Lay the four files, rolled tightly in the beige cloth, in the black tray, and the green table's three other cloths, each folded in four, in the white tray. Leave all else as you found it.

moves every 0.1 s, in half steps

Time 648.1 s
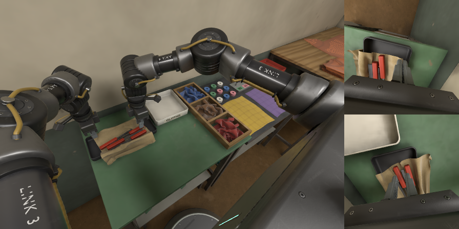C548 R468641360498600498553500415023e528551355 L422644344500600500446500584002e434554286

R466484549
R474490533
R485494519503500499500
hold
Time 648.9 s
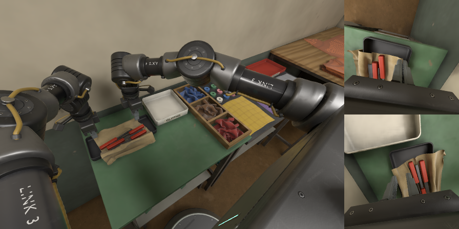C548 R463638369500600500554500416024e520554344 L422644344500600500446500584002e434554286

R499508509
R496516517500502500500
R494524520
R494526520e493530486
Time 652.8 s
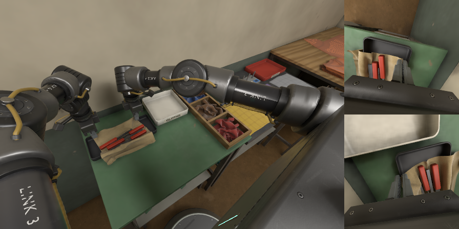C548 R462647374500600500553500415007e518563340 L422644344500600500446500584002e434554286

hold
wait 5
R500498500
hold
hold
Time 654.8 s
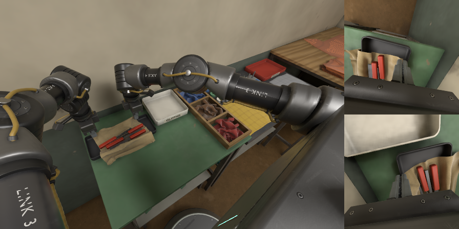C548 R461646374498600503553504415003e519561343 L421644345498600503446496584002e433554286

R495494511509498508500 L492498516509500508500
R492494512508500505500 L490498515510500506500
R492496509508500505500 L491500511508500505500
R492498505506500506500 L493500507507500504500
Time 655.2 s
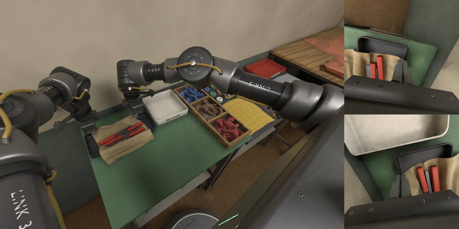C548 R460645377493599509553511416002e521558346 L419644348493599510446488583002e432554284

R497498505 L497500505
hold
hold
hold
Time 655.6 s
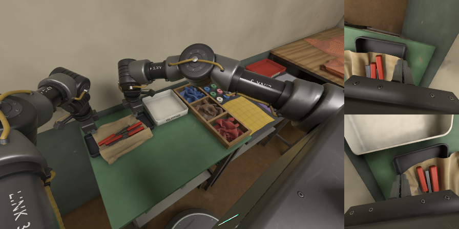C548 R459645377491599511553514416002e522557348 L419644349492599511446487583002e431554284

hold
hold
hold
R501502498
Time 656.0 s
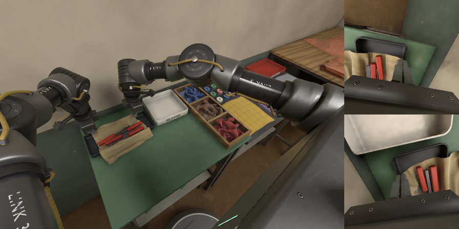C548 R459645377491599511553514416002e522557348 L418644349492599511446487583002e431554284

R501502498
hold
hold
R507492497503498499500 L504492493501498503500
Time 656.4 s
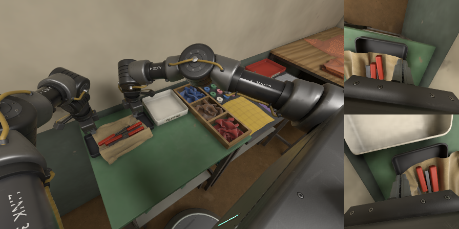C548 R460645377492599511553514416002e522557348 L418644349492599511446486583002e431554284

R510482495e510482521 L508482488502498504500
R515478491503498502500e524480529 L511476483505498503500
R516480486505496503500e528476537 L513478480507498504500
R516482486508496505500e530474535 L515480481508498505500
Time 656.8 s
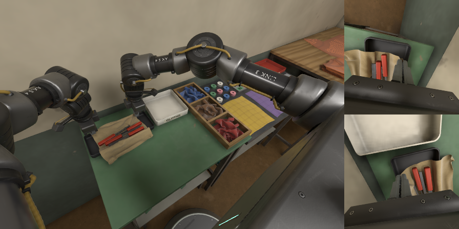C548 R463641375490598514555518418002e526553354 L421640345488598515445481582002e427550279

R517486485508496505500e529478533 L516486479508498505500
R517488485508498505500e528478530 L516486479508498505500
R516494482508498505500e524488525 L514492478508498505500
R516494482510498506500e520488520 L514494478508498505500
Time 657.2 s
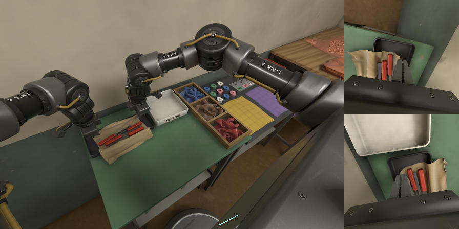C548 R466639371485597521555526420002e532549360 L424637341484596521445474579002e422547272

R515496484510498506500 L516498479508498505500
R514498485507498507500 L515500481507498507500
R514502485507498507500 L515502481507500507500
R514506485508500505500 L512506481508500505500
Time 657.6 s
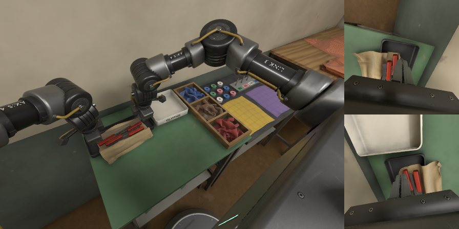C548 R469639368480594527554534423002e536547363 L427638337479594527446466577002e419547268

R513506487508500505500 L511508483508500505500
R510508488508500505500 L510510485508500505500
R510510488507500507500 L510510485507500507500
R511510490507500507500 L510510488507500507500
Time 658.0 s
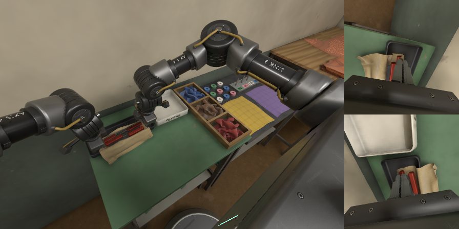C548 R471641366476592532553540425002e537548364 L429639334476592532447460575002e417549265

R510510492507500504500 L508510491507500504500
R507510493507500504500 L505512492507500504500
R505512492507500504500 L505512492506500506500
R506512494505500503500 L505512492504500505500
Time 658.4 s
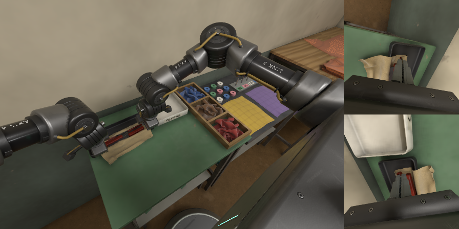C548 R472643364473589536551546427002e537549364 L430642332472589536449454573002e416551264

R508512495503500502500 L506510494503500502500
R507510497 L503510495
R505508496 L502508497
R502506497 L500506496
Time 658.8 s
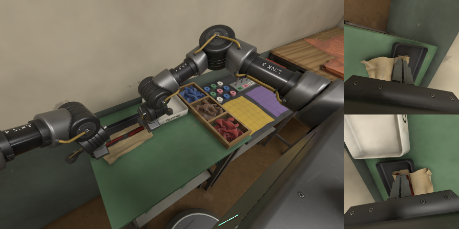C548 R473645363472588537551547428002e536551364 L431644331471588538449453572002e416553264

hold
hold
hold
R502498497492500495500 L503500499492500495500e506486509
R503498495483500489510 L503500499483500486505e509482513
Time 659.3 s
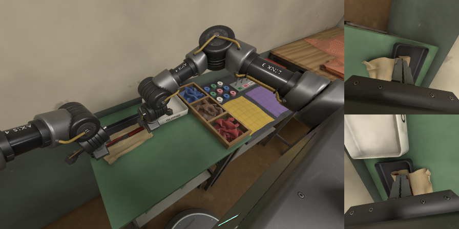C548 R473646362473590535552544427002e537551364 L431644331473589536449455573002e416552264

R502498497479500484505 L502498501479500484500
R501500498479500484509 L502500501479500484509
R499500497481500485500 L502500501481500485500
R501500498483500486510 L501500498483500486503
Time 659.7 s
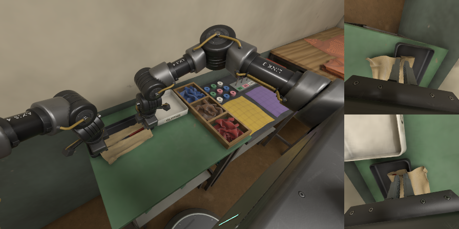C548 R474645362483596522555527421011e537551365 L431645331483596521445473579011e418551267

R502500497486500489500 L503500499486500489500
R504500493489500491500 L506500499489500491500
R505500489492500495500 L508502495492500495500
R506500487493500496500 L510502492493500496500
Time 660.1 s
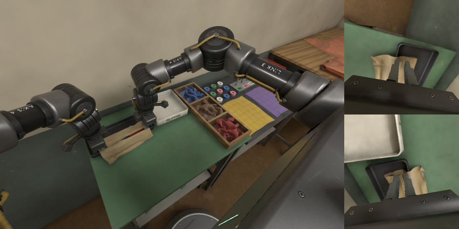C548 R474646361490599513557517419014e536552364 L432645330490599513443484581014e420551270

R508502488495500497500 L510500492495500497500
R508502488496500495500 L509500494495500497500
R506502490496500495500 L509500494
R505502492495500497500 L509500494497500498500
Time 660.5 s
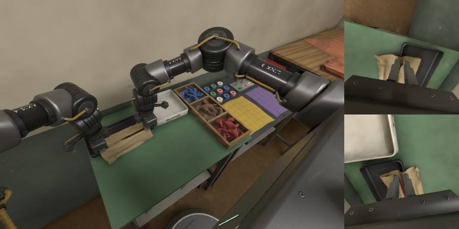C548 R476646358493599510557512419014e535552363 L434645329492599510443488581014e420551271

R507496493495500497500 L510494492496500495500
R508488491495500497505 L511486490494500494505
R512482489493500496500 L514484485492500495500
R519482486493502493508 L521486478490500494508
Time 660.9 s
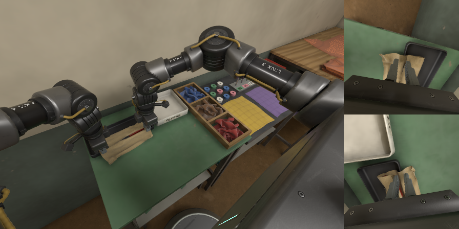C548 R477644356495600505558507419019e536551364 L436643326495600505442493582019e420549271

R522488481491502492500e505486503 L528490471490502494500
R523494479492502495500 L532496466492504495500
R519502481495502497500 L530506467496504495500
R515508484 L526514474499504497500
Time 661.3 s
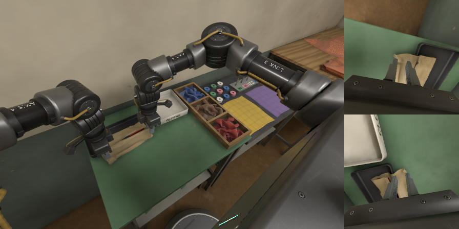C548 R482643352499600500556501417022e537550365 L443642320499600500444500583022e420549269

L515512484
hold
R502500501
hold
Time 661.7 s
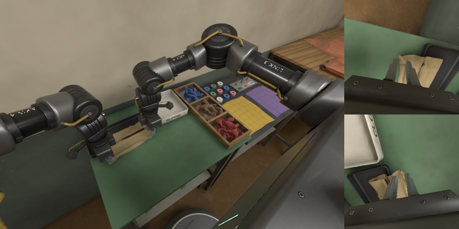C548 R483644351499600500556500417022e538550365 L444644318500600500445500584022e419550269

R500502500 L500502500
R501512498 L506512499
R501524498 L509524496
R501530498 L509530496
